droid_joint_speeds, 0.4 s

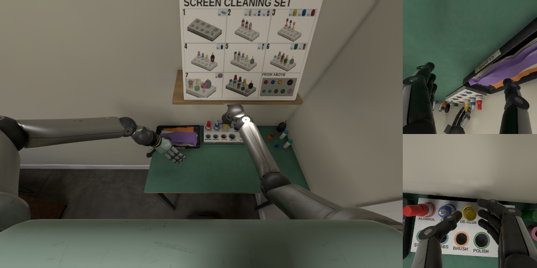R joints 27 4 -15 72 -13 -70 108, 713 -158 92, 46 1 -89, 14 -99 7, 30, tips 0 -24 145, 23 22 146, 0 23 147, -23 23 147. L joints 76 49 -112 104 -33 -11 -13, 517 150 94, 23 -39 -89, 85 52 -1, 126, tips 0 75 145, 23 -74 147, 0 -74 147, -23 -74 147. Torso joints 867. Base. Head 0 54. Camera 129 1 783, 58 0 -81, 0 -100 0

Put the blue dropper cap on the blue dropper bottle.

[-0.04, -0.01, 0.04, 0.15, -0.03, -0.11, -0.01, 0.77, 0.000, 0.000, 0.000, 0.000, 0.000, 0.000, 0.000, -0.003, 0.000, 0.000, 0.000, 0.000, 0.00, 0.00, 0.00, 0.00, 0.00, 0.00, 0.00, 0.00, 0.000, 0.000, 0.000, 0.000, 0.000, 0.000, 0.000, 0.000, 0.000, 0.000, 0.000, 0.000, 0.000, 0.000, 0.000, 0.000, 0.00, 0.00]
